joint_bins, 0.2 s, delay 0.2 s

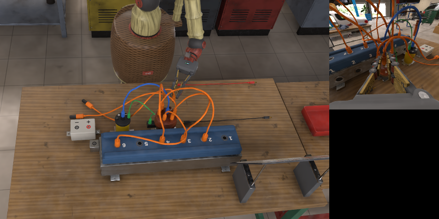R joints -31 -7 58 107 -107 62 -21, 567 47 1018, 79 -51 -33, -55 -83 -2, 15. Torso joints 218. Base. Camera 1589 -351 2262, -59 21 -78, 20 97 11

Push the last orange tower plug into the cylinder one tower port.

131 130 129 126 125 127 129 0 128 128 128 128
